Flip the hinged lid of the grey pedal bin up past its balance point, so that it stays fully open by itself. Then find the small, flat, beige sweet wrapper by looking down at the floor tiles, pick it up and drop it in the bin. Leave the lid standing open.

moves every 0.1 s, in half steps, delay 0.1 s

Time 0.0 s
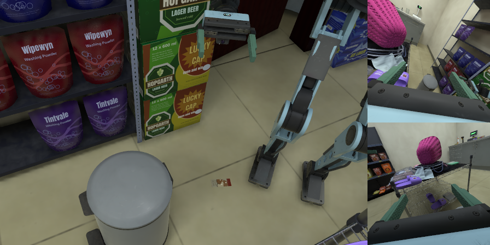C551 R535619395498511401400497501110e584570491 L616572313403518486483478596110e680596389

hold
R492500493502506500500 L512498503500502498500
R483500483504514498500 L530496508500506494500
R472500472504522494500 L545494513501510492500
R462502465507530492500 L551494514501510492500
R455502461509534493500 L549494513501510492500
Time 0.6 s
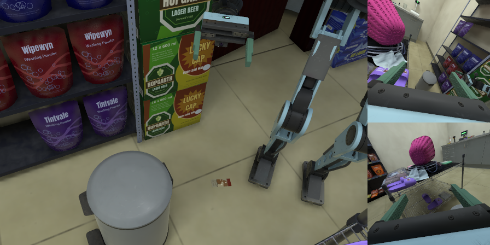C551 R531619391487514402401500514110e585571490 L624571315403522491486478597110e684597387

R455502461511536493500 L543494513501508492500
R453502461511536493500 L530496508500506494500
R453500461511534491500
R451500461511534489500
R450500463511534489500
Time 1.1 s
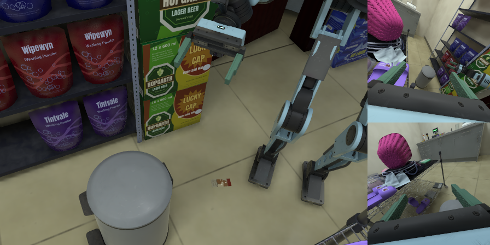C551 R518620380458525413411504545110e584576485 L632570317404527496490479597110e692597384

R450500463511534489500
R448498462513532487500e405516476
R446500462515532483500e406518462
R446500462515530483500
R442496462515528481500
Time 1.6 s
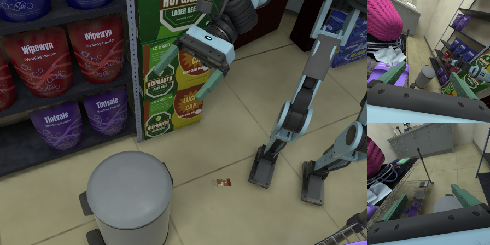C551 R504619369438541433429508570110e560580480 L631570317404527496490479597110e692597384

R440496462517526479500
R436490462522522477500
R432484461524516476500
R424474461522512475500e413490418
R420464465520508477500e419482422
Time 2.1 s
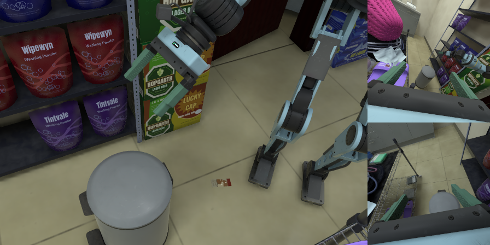C551 R487616358437563455446506584110e538583461 L631570317404527496490478597110e692597384

R420454470518508477500e421472426
R418448474518510475500e425464425
R419448478518508473500e431458421
R423450483520506471500e437452422
R437456488518504475500
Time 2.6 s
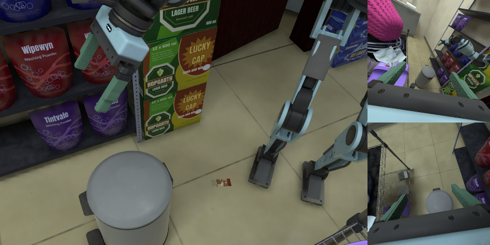C551 R465604351451583472453503588110e518575439 L631570317404527496490478597110e692597384

R453466491515504481500
R472482496509502489500
R490492499
R498498500
R500498500500500500500
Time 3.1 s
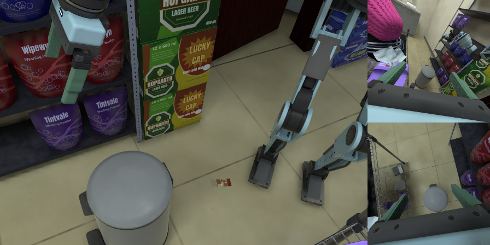C551 R456598349462590481455500589110e509567427 L631570317404527496490478597110e692597384

R500500500
hold
R500504500 L500502500
R500510500e496502502 L500508502e506508500
R500518502502500500500e489506507 L500516502e514516499
R500522502e485510509 L500522500e518524497
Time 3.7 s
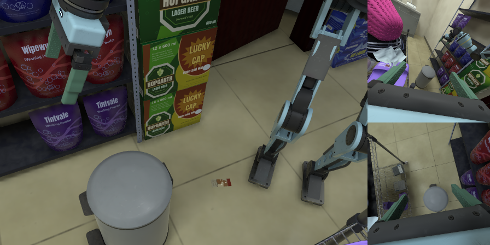C551 R456599349462590481455500589110e509567427 L631571317404527496490478597110e693597384

R502526500e485516509 L502526498e516530495
R500534500e487522509 L502534500e516536495
R500540500e487528507 L500538500e516540495
R500542500e487530507 L500542500e518542497
R502548498e489532507 L500548500e518542499
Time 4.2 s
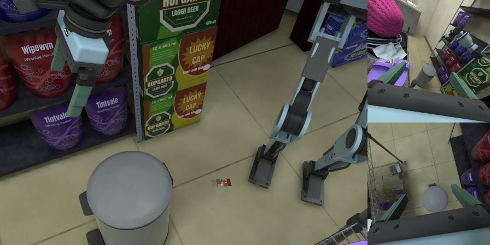C551 R456608349462591482455499590110e505572430 L631580317404527496490478597110e697606384

R500550500500500500500e492532505 L500550500e518542501
R500546500e492532503 L500546500e514540499
R500544500e492532503 L500544500e512540499
R500540500e492532503 L500542500e510540497
R500542500e494532504 L500542500e510538499
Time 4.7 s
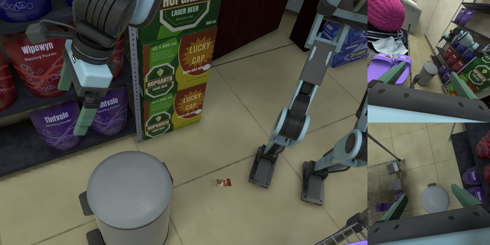C551 R456621349462591482455499590110e503581431 L631593317404527496490478597110e702617384

R500542500e494532504 L500540500e510538499
R500540500e494532502 L500540500e510538497
R500542498e494532502 L500542500e510538499
R500540498e494532502 L500540500e508536499
R500542500e494532504 L500542500e508536499
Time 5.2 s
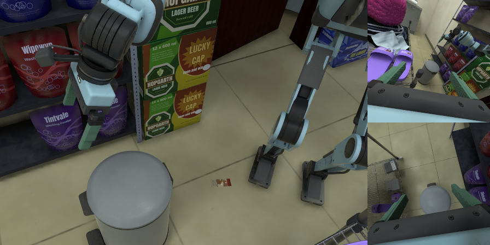C551 R456632349462591482456499590110e501590432 L631604317404527496490478597110e704628383

R500540500e494532504 L500542500e508538497
R500544500e494534502 L500544500e510538497
R498542500e494534502 L500542498e508538497
R500544500e494532502 L500544498e508538499
R500544500e494532502 L500544500e508538499
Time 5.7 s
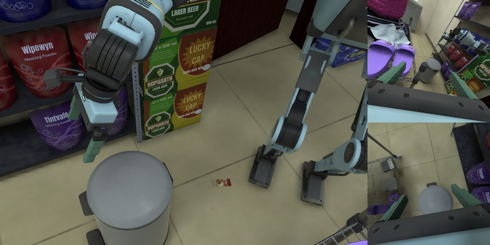C551 R456643349462591482455499590110e499599433 L631616317404527496490478597110e707638383

R500542500e494532502 L500542500e508540497
R500542500e494532502 L498542500e508540497
R500544500e492532501 L498542500e510540497
R500542500e492532501 L500542500e510540495
R500544500e492532501 L500544500e508540497
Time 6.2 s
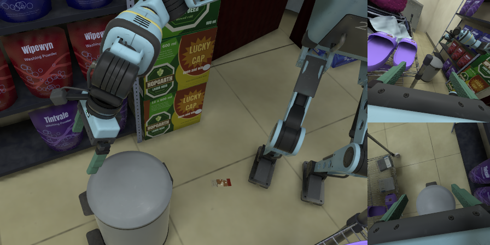C551 R456655349462591482456499590110e497608433 L631627317404527496490478597110e709649383

R500542500e492532501 L500542500e508540497
R500544500e492532501 L500542500e508540497
R500542500e492530501 L500540500e508540495
R500542500e492530501 L500542500e510540495
R500538500e490528501 L500540500e511542493
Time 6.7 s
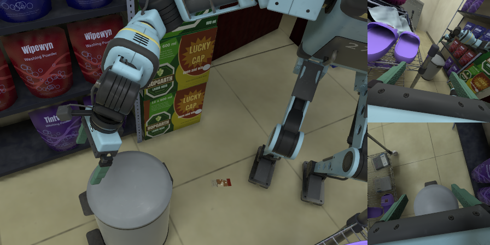C551 R456667349462591482456499590110e495616434 L631639317404527496490478597110e712660382

R500542500e490530501 L500542500e511542493
R500542500e490528499 L500542500e511542493
R500542498e490528499 L500542500e510542495
R500538498e490526499 L500538500e511542493
R500542500e490524501 L500542500e511540493
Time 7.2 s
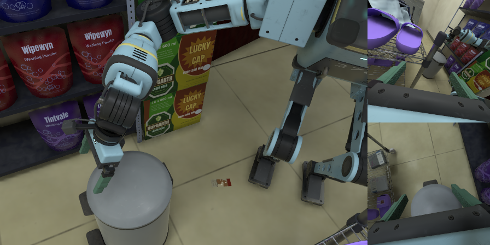C551 R456678349462591482456499590110e493624434 L631650317404527496490478597110e715671380

R500544500e490522501 L500544500e512540495
R500542500e492522499 L500542500e514538495
R500538500e492520499 L500538500e519534491
R500538500e492518499 L500538500e543520483
R500536500e494518500 L500538498e558510476
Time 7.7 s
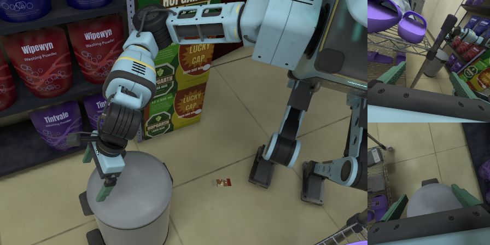C551 R456689349462590482456499590110e490630434 L631661317404527496490478597110e719682379

R500530498498500500500e494518500 L500532498e542514477
R500524500e496514500 L498524498e515522485
R500520500e496506500 L498518498e502518494
R500514500e496496498 L500510498e498510498
Re496492496 L500506498500502500500
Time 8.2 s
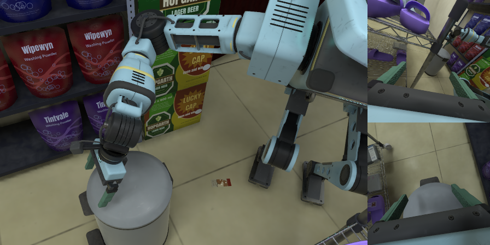C551 R456697349462590481456500590110e489634434 L631669316404527496490478597110e727686374

hold
R500502500
hold
hold
R488524495500500500495 L500500500
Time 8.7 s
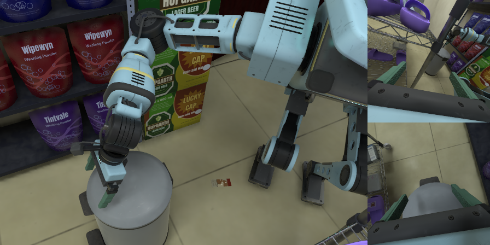C551 R456698349462590481456500590110e488633434 L631670316404527497491478597110e727687374

R475548490500500500489
R465562488500502502500
R467566488
R471564486
R475554488500500500497
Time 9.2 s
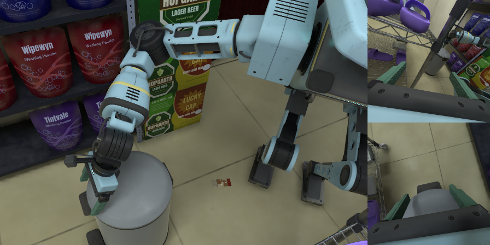C551 R449710346461590481456500590099e489641429 L631670316404527497491478597110e727687374

R479546491
R485538491
R490522495
hold
R500500500
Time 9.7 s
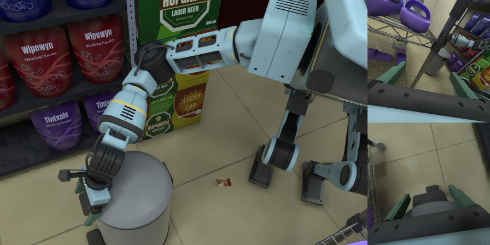C551 R445721344461590481456500590096e492651424 L631670316404527497491478597110e727687374

R502500500500500500473
hold
R500500500
hold
R500496502500500502500
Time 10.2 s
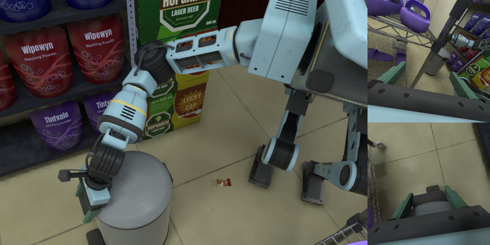C551 R445721344461590481456500590076e492651424 L631670316404527497491478597110e727687374

R500472502498500506500
R502444504495500510492
R508418507495500512500e486444535
R513406511495500512500e482424535
R523408514495500510500e486424535
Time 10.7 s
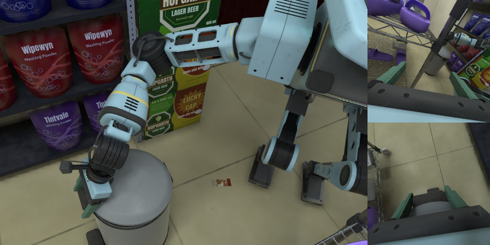C551 R445711344455587478456500590076e490644428 L631670316404527497491478597110e727687374

R529416512497498508500e500462534
R537420515498498504500e514504535
R545416519e520522535
R554414526500500498500
R562418530502500494500
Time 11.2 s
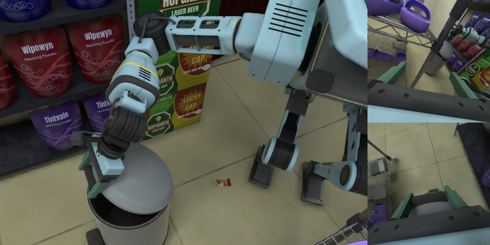C551 R453687348450583476456500590076e491637438 L631670316404527497491478597110e727687374

R570426533505500490500
R576434537507500488500
R578444539507500486500
R576456539509500483500
R570468535509500483500
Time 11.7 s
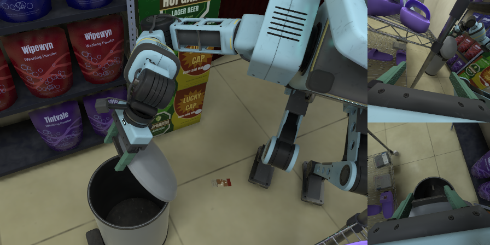C551 R472667357457588479456500590076e494640442 L631670316404527497491478597110e727687374

R560476532509500483500e496478506
R556484530509498483513e495468512
R554490530509500481500e497474510
R550496525512500477500e496478506
R545508521516500471500e492474501
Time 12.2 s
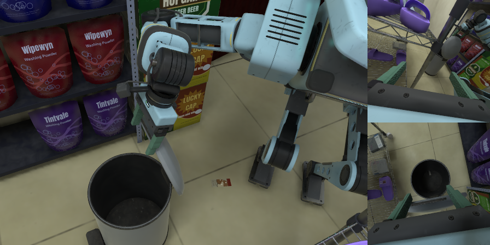C551 R488661365472595486456500590088e493636444 L631670316404527497491478597110e727686374

R543512521518500467500e492478499
R543508521518500465500e492484493
R543504521516500465500e494488496
R541502519516500467500e494492494
R535500516514500471500
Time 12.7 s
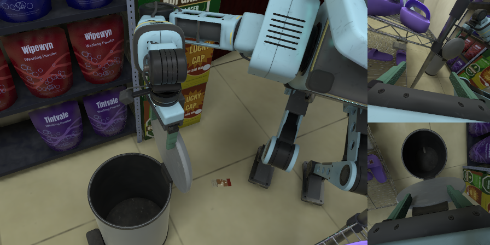C551 R500663371501600501456500590088e492631443 L631670316404527497491478597110e727687374

R527500514512500477500
R519502509507500486500
hold
hold
hold
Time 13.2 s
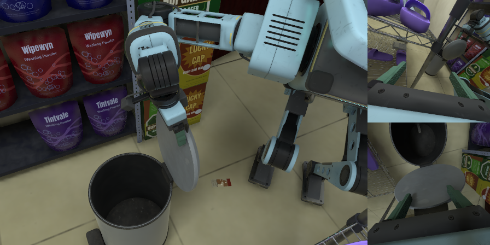C551 R506663374518598509456500590088e491631443 L631670316404527497491478597110e727687373

R477500488
R448500470496500500500
R429514449484500503500
R424528435471498508500
R423538429465498512500
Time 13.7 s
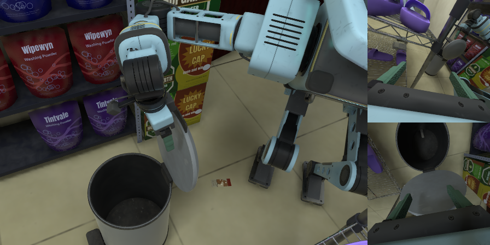C551 R497664368518598505456504590088e489628440 L631670316404527497491478597110e727687373

R421544430463500514500
R418548436463502516500
R414550442465504518500
R409552452466506522500e505508508
R404556463466508522500
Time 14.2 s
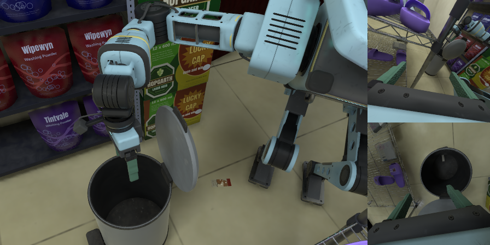C551 R476676351507596474455526585088e490630440 L631670316404527497491478597110e727687373

R403560477470510522500
R403562487474512524500
R404562501480512527500
R407564516484514525503
R410566528488516525500
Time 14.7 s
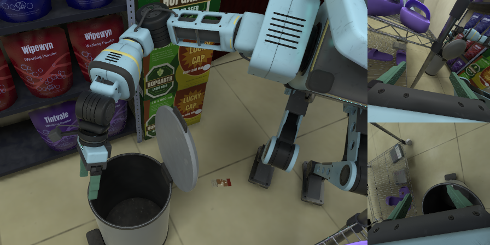C551 R450692346484586452456537582088e491633441 L631670316404527497491478597110e727687374

R413568538490518525503
R423566549494518526500
R428568559500518524500
R435566568504518522500
R445566574506518522503
